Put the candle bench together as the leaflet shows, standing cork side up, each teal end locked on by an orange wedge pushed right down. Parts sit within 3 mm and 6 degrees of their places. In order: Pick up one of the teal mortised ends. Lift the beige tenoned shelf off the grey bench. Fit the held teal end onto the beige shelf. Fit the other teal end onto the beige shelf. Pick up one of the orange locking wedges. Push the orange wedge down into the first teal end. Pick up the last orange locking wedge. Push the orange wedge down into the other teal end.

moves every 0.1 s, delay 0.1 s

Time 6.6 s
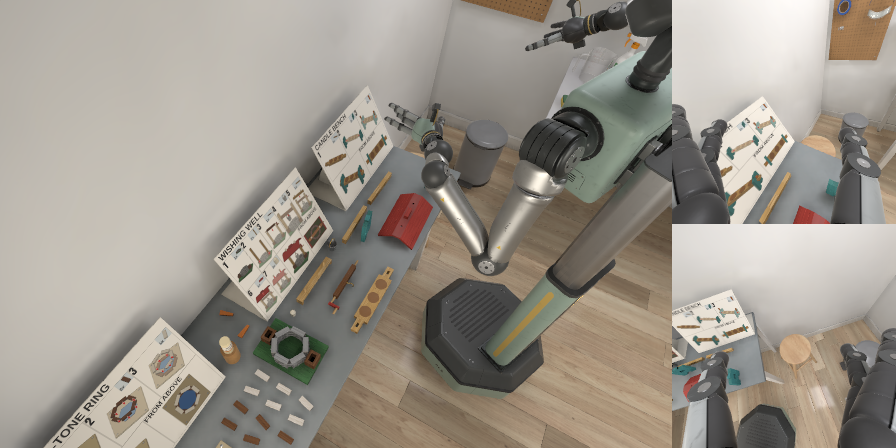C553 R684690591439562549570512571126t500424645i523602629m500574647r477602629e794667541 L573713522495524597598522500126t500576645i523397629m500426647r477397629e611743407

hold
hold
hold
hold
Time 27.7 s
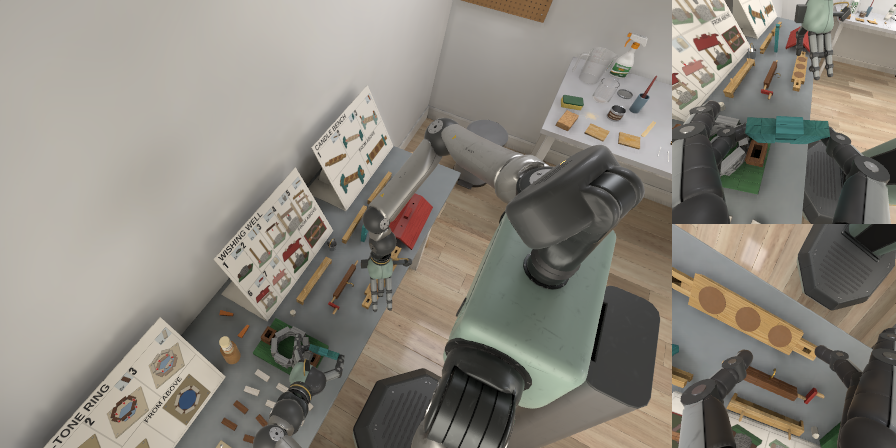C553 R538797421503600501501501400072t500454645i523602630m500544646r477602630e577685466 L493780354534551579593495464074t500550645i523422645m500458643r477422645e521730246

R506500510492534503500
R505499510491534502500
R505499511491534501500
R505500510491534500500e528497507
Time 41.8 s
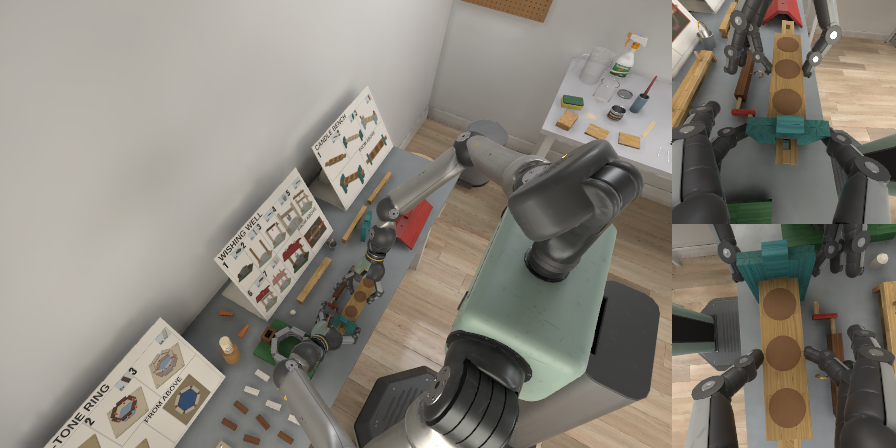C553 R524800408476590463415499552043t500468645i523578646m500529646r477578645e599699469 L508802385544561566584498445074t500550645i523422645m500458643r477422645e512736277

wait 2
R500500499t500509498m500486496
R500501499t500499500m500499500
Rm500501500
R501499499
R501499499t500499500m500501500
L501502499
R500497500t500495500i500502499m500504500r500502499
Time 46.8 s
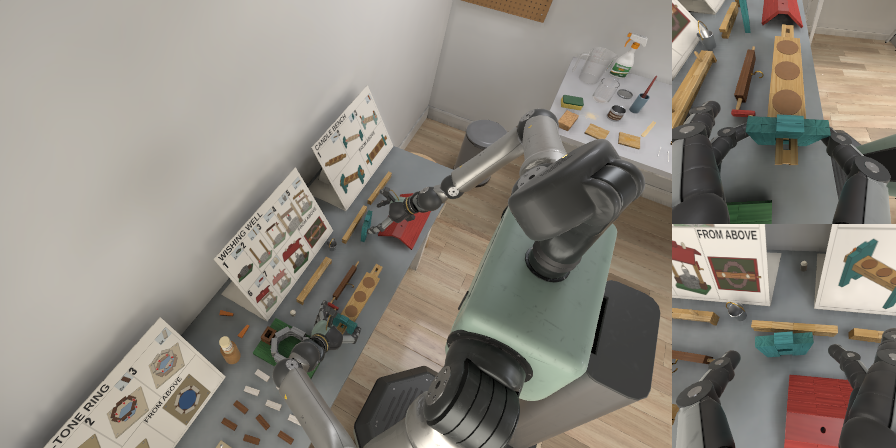C553 R539792478435572523534500594104t500439645i523603629m500560647r477600631e640683471 L508802385544561566584498445074t500550645i523422645m500458643r477422645e512736277

R489517503
R491513502
R494508501
R496504500
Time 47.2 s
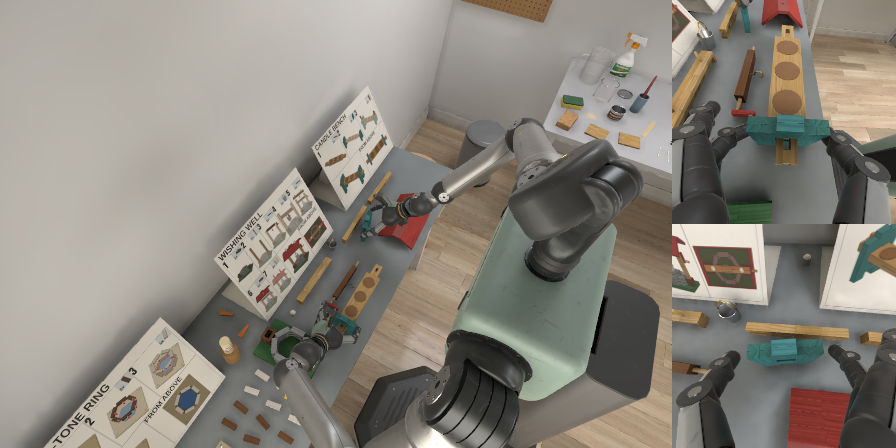C553 R535799480435572523534500594104t500439645i523603629m500560647r477600631e635690471 L508802385544561566584498445074t500550645i523422645m500458643r477422645e512736277

R498501499
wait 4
R501499499t500504500m500497500r500502498
R501499500t500507500m500494500
Rt500510500m500491500
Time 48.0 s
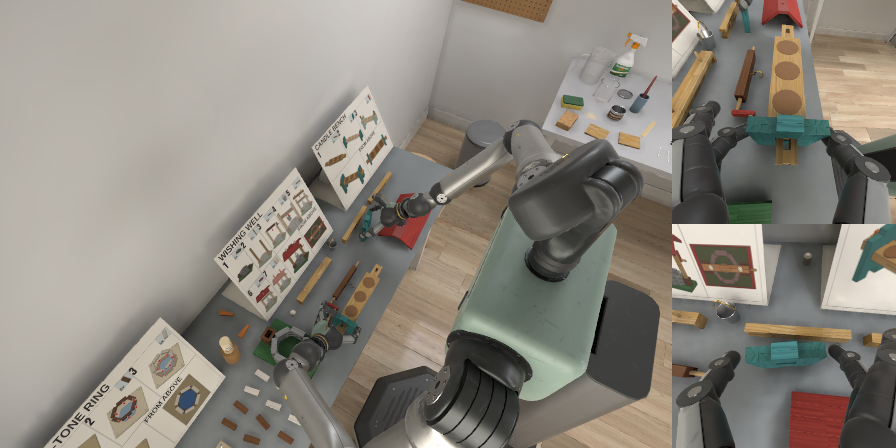C553 R534800480435572523534500594103t500439645i523603629m500559647r477600631e634691471 L508802385544561566584498445074t500550645i523422645m500458643r477422645e512736277

Rt500510500m500489500
Rm500489500
Rt500506500m500495500
R501497499t500505500m500495500 L500503497500500499500
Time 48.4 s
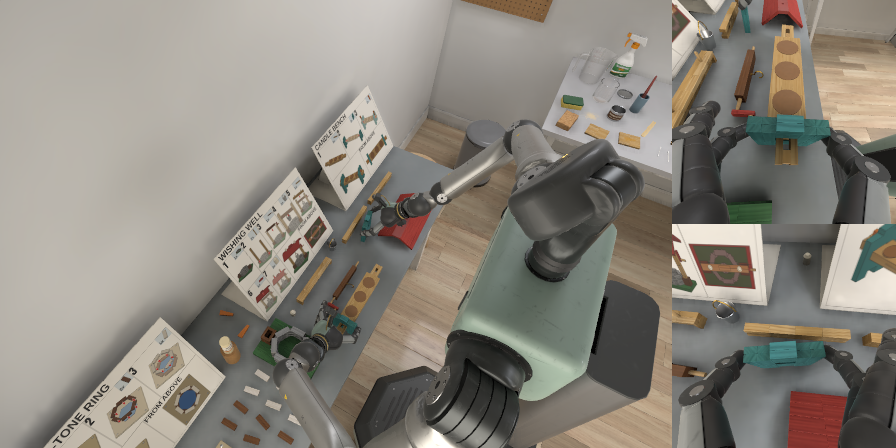C553 R534800480435572523534500594081t500449645i523603629m500548647r477600632e634691471 L508802385544561566584498445074t500550645i523422645m500458643r477422645e512736277

R501493499t500500501i500499501m500491500 L500503497501500499500
R500484499t500512500i500496503m500472496r500500499 L500503497501500499500
R499476498t500525498i500494505m500457489r500497502 L499504496501500499500
R499466498t500531496i500494505m500456487r500495504 L499504496501500499500
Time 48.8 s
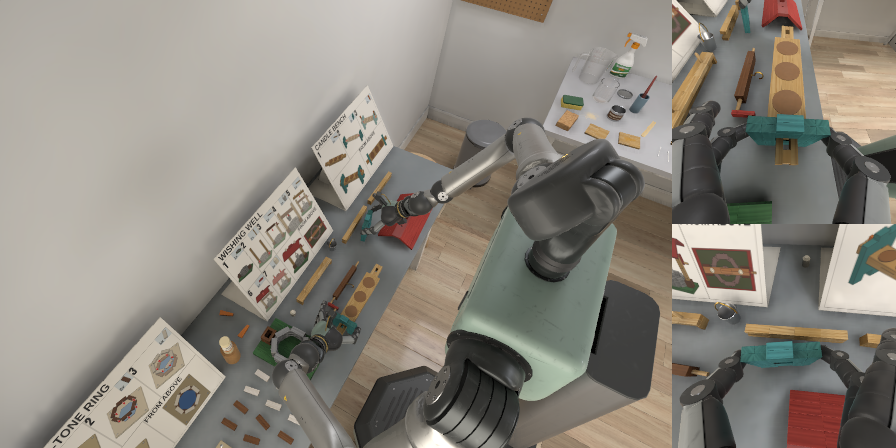C553 R534797480435572523534500594077t500449645i523601630m500543647r477599633e635689471 L508802385545559567584498445075t500550645i523422645m500458643r477422645e512736277

R500458499t500533495i500494505m500457487r500495504
R500453498500499500500t500529496i500494505m500461489r500497502
R500455497500497500500t500525497i500493505m500465491r500498502
R502466493499494500500t500522498i500493505m500468493r500498501
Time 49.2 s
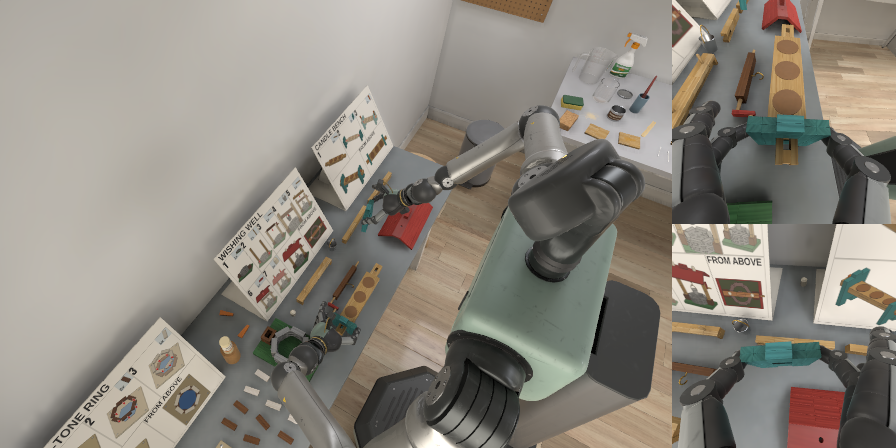C553 R534780480435572523533500594075t500450645i523594636m500542647r477591639e641679472 L507802385546558568584498445075t500550645i523422645m500458643r477422645e512736277

R504478490499490500500t500520498i500496503m500470494r500498501
R506493485498486500500t500519499i500497502m500472495
R507505482498482500500t500518499i500499500m500473495
R509514480498479499500m500474495
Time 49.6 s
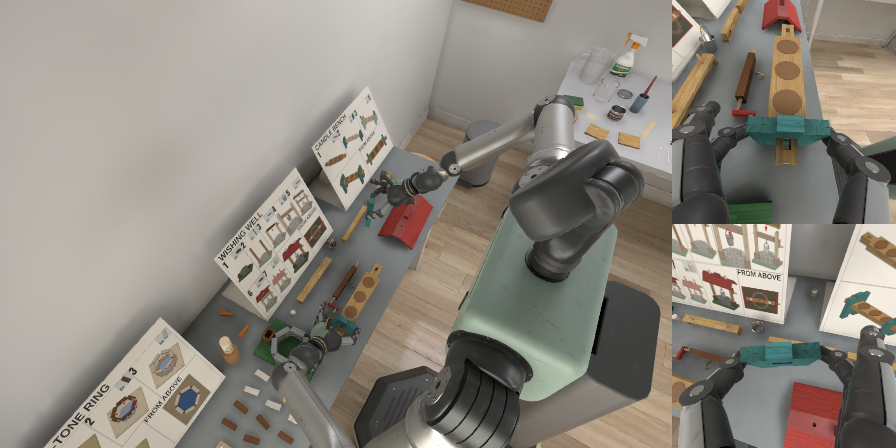C553 R536770476432572513520501598075t500450645i523589640m500542647r477585642e646672471 L507802385546558568584498445075t500550645i523422645m500458643r477422645e511736277

R509517479498478500500i500499500
R509518477498478501500i500496502m500474496
R509519477498478501500i500494503
R509519478497478502500
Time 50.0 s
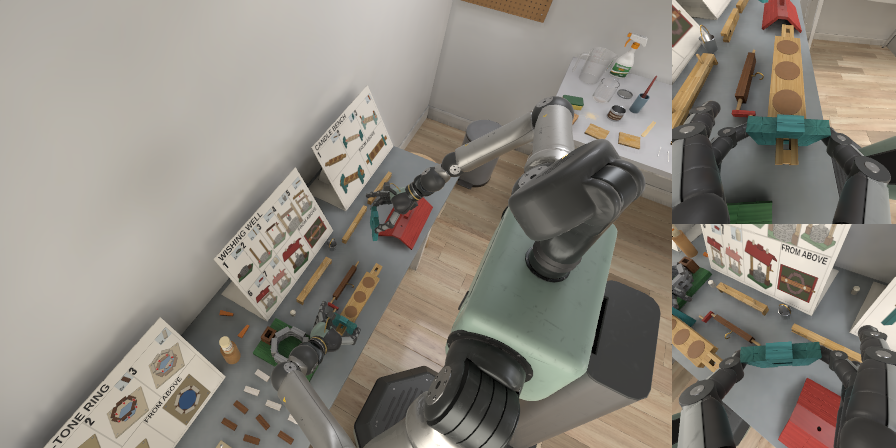C553 R539778467432572489488504599076t500450645i523586641m500543647r477584643e646673471 L507802385546558568584498445075t500550644i523422645m500458643r477422645e511736277

R509518478497479503500t500519499i500495502m500473495e486510503
R509518478497480504500i500496502m500472495e486513502
R508518479497479505500e485516501
R509519478497479506500e484518500
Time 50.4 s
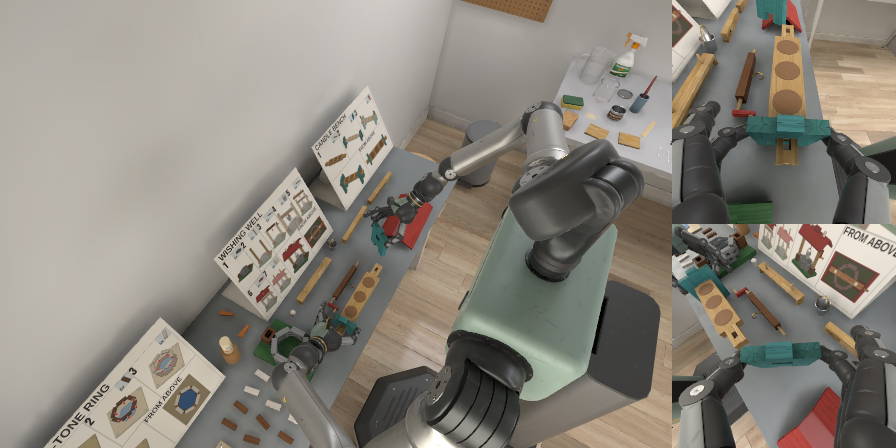C553 R543786457436568465457506590076t500450645i523580644m500543647r477584643e641678472 L507802385545558568584498445075t500550644i523422645m500458643r477422645e511736277

R508517479497480506500e481518500
R508516481497483505500e481516500
R506513484498486504500t500524498m500466493
R503508488499490503500t500532495m500455486
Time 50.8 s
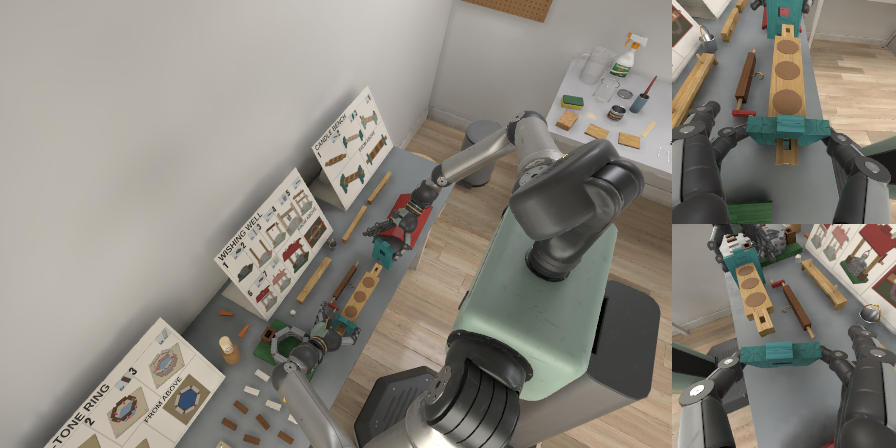C553 R547794448444561444433505574076t500450645i523578645m500543647r477584643e633686473 L507802385545558568584498445075t500551644i523422645m500458643r477422645e512736277

R502505492499493501500t500534494m500453484
Rt500534494m500452484
Ri500499500
hold
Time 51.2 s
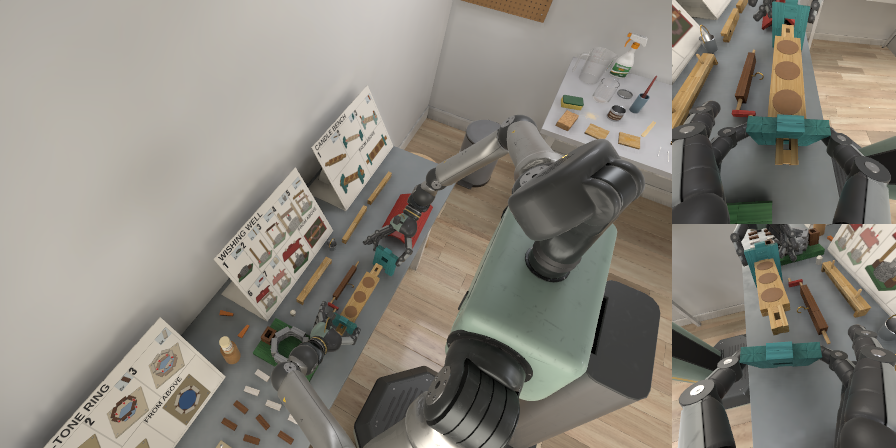C553 R548796444449558437425504566075t500450645i523578645m500542646r477584643e629689473 L507802385546558568584498445075t500551644i523422645m500458643r477422645e512736277

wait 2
R497499495500500501500
R494500491
R493500488
R492500488
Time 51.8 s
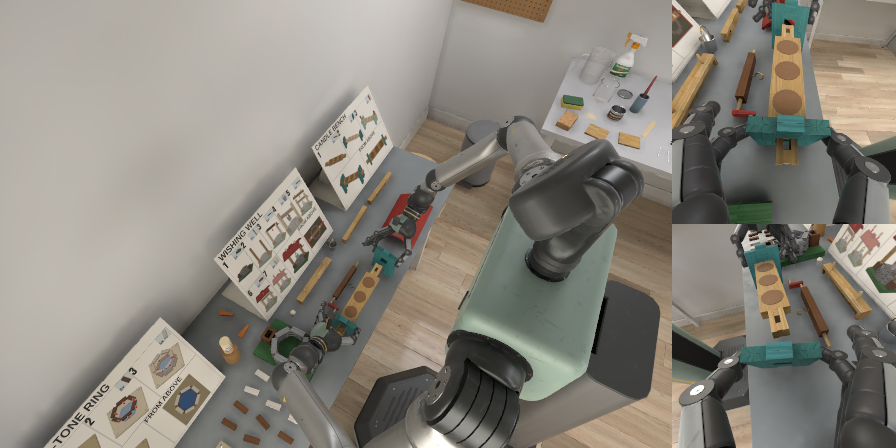C553 R546797443448558437425504566075t500450645i523577645m500543646r477584643e629689472 L507802385545558568584498445075t500550644i523422645m500458643r477422645e512736277

R494499490
R496499493
R497499496
R497498497
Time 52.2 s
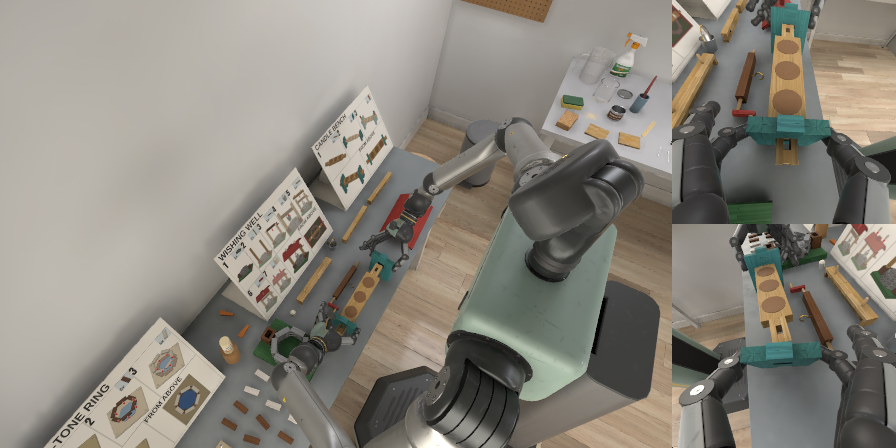C553 R544797439448558437425504566075t500450645i523577645m500543646r477584643e628690472 L507802385546558568584498445075t500551644i523422645m500458643r477422645e511736277

R497497498
R497496498501499500500
R497496497503498499500
R497497497505497498500
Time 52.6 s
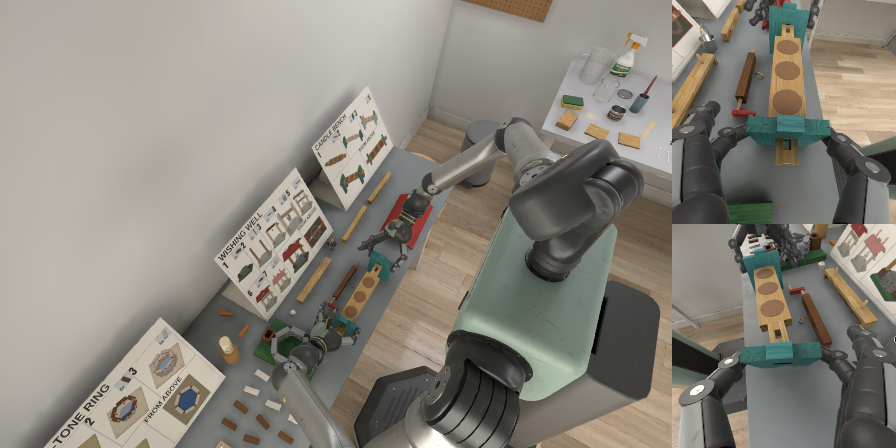C553 R542796438448558437424504565075t500450645i523577645m500543646r477584643e628690472 L507802385545558568584498445075t500551644i523422645m500458643r477422645e511736277

R497498497506496497500
R497498496506495497500
R498498495507495497500
R498498496507495496500
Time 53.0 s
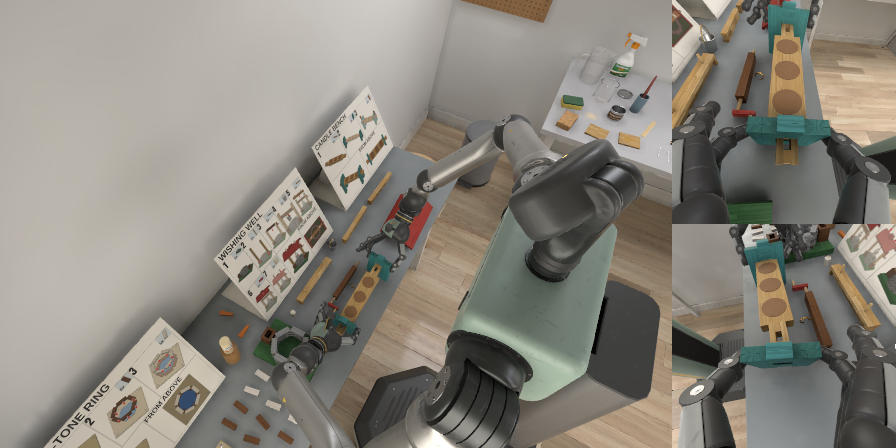C553 R541795438454565439421502561075t500450645i523577645m500543646r477584643e626689473 L507802385545558568584498445075t500551644i523422645m500458643r477422645e512736277

R498499496506495496500
R498499495506495496500
R498499495506495496500
R498499496505496497500
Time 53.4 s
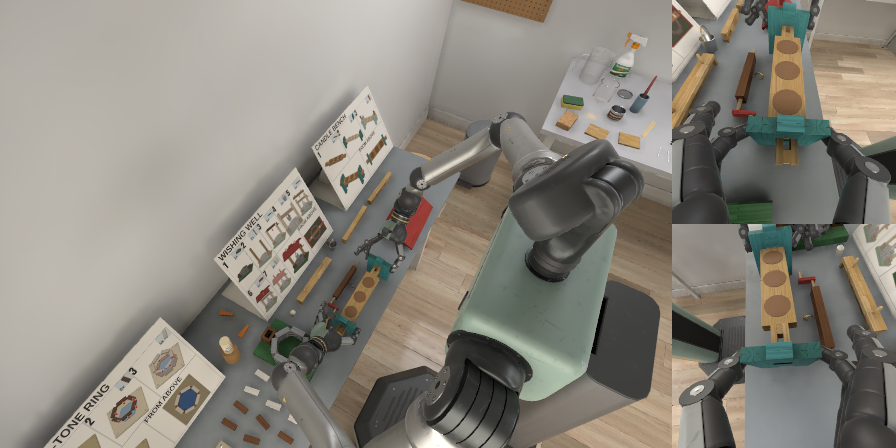C553 R541795436463573443417501555075t500450645i523577645m500543646r477584643e623687474 L507802385546558568584498445075t500551644i523422645m500458643r477422645e512736277

R499499498503498498500
hold
hold
hold
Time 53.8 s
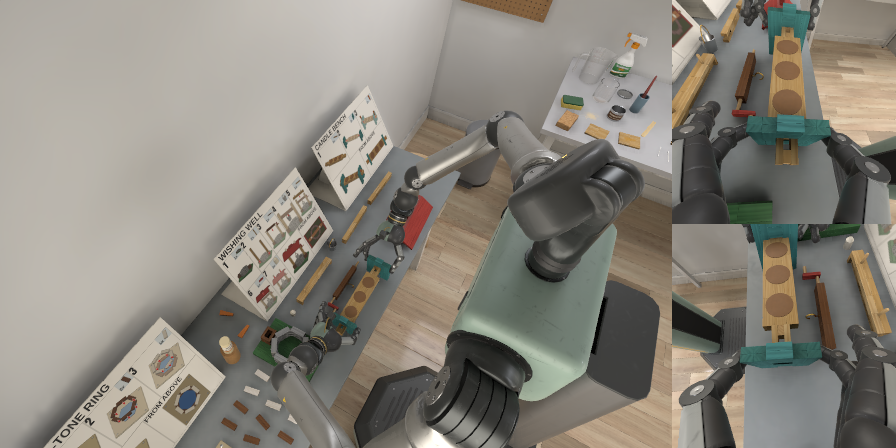C553 R540795436467577445415501552075t500450645i523577645m500543646r477584643e621687475 L507802385545558568584498445075t500551644i523422645m500458643r477422645e512736277

hold
R499499497
R498499495
R497500493
R496500493
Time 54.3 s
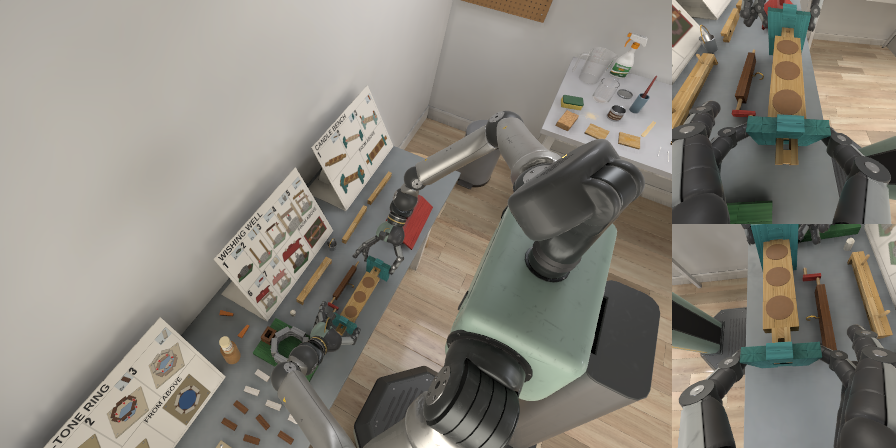C553 R540795434467577445415501552075t500450645i523577645m500543646r477584643e620687475 L507802385546558568584498445075t500551644i523422645m500458643r477422645e512736277

R496500493
R496501493499499500500 L501503498
R497502493 L501503499498500501500
R497504494499500500500 L502502500496500502500
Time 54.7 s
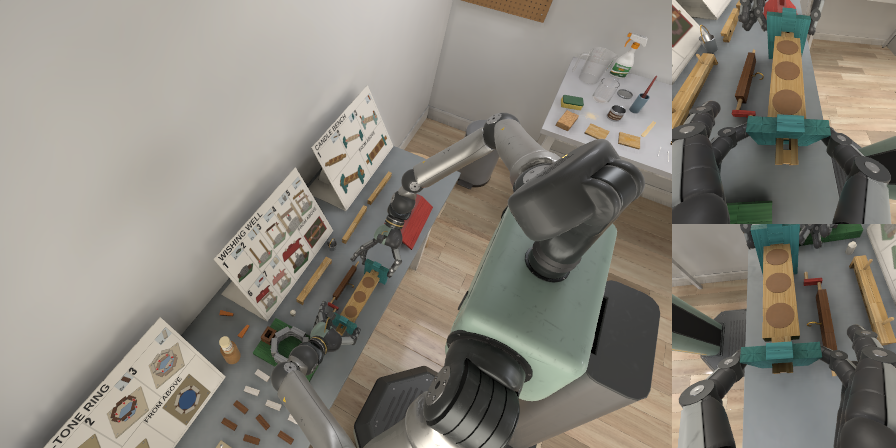C553 R538796432468576444414501551075t500450645i523577645m500543646r477584643e619688474 L507802385545558568584498445075t500550644i523422645m500458643r477422645e512736277

R498504495499500501500 L502501501496500502500
R499504496498500501500 L502501501496500502500
R499504497 L502501501496500502500
R499503497499500501500 L502501501497500501500
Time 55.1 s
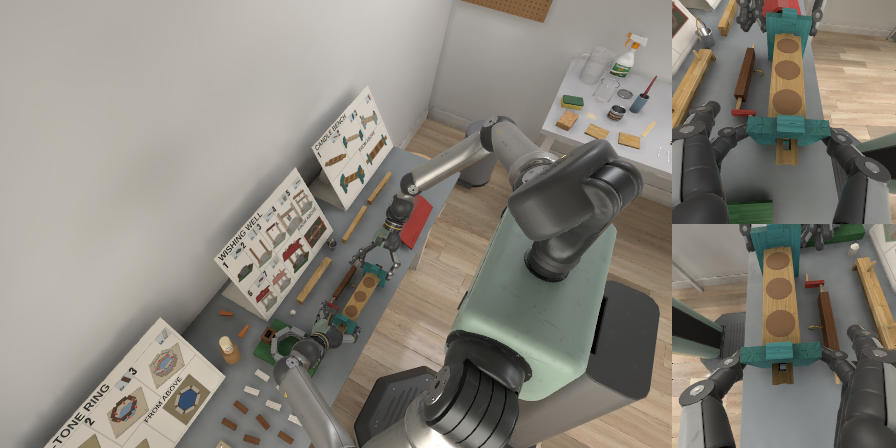C553 R537798430467575443414502552075t500450645i523577645m500543646r477584643e617690474 L508802386543563564584498445075t500550644i523422645m500458643r477422645e511736277

R499502497499500501500 L502500501497500501500
R499503498499500501500 L501500501497500502500
R499503498499500501500 L502500501497500501500
R500502498
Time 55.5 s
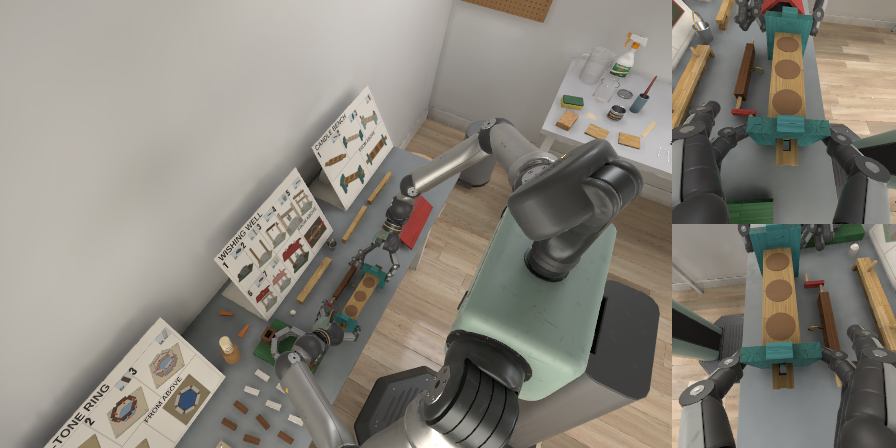C553 R536800430466574442414501552075t500450645i523577645m500543646r477584643e617692473 L508801386542567562584498445075t500550644i523422645m500458643r477422645e511736278

L502500500499500500500
R501501498
Re495499501
hold
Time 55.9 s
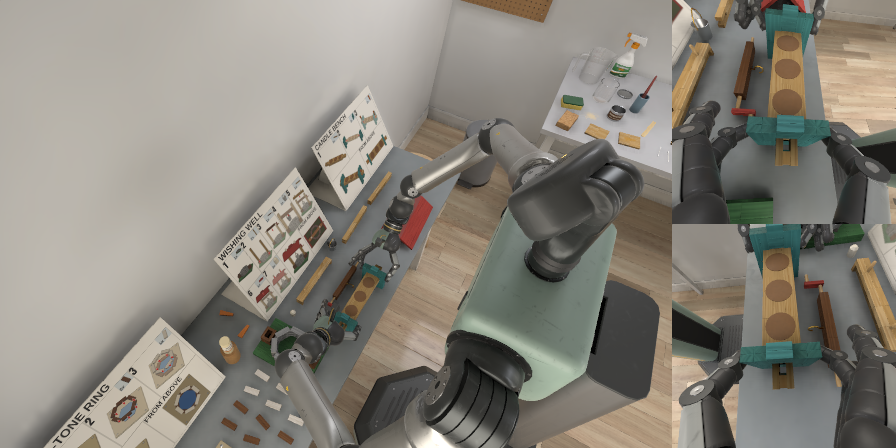C553 R536800430465573441414501552075t500450645i523577645m500543646r477584643e617692473 L508801387541568561584498446075t500550644i523422645m500458643r477422645e511736279

hold
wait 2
Rt500517499m500474496r500503499 Lt500484499m500523497
R500502498t500499500m500500501r500501500 L502501500t500501500m500501500
Lm500500501
